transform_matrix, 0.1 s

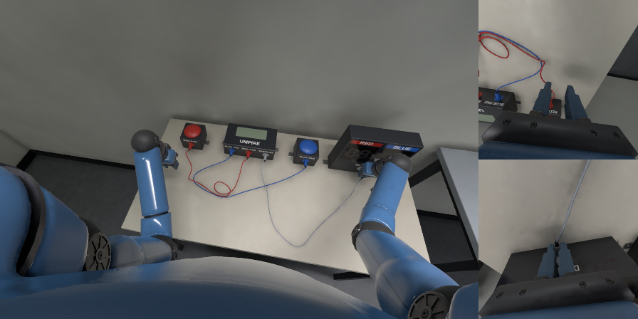R 605 -450 52, 33 0 -94, 0 100 0, 10. L 462 349 143, 21 0 -98, 1 100 0, 28. Base. Camera 97 12 869, 51 9 -85, 17 -99 0
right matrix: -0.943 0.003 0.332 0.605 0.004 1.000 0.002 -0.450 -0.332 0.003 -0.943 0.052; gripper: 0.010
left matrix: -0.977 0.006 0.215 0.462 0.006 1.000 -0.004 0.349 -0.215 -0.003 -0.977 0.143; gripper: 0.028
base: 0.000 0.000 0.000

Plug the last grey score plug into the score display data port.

right matrix: -0.943 0.003 0.333 0.612 0.004 1.000 0.002 -0.450 -0.333 0.003 -0.943 0.052; gripper: 0.000
left matrix: -0.977 0.006 0.214 0.463 0.006 1.000 -0.004 0.349 -0.214 -0.003 -0.977 0.143
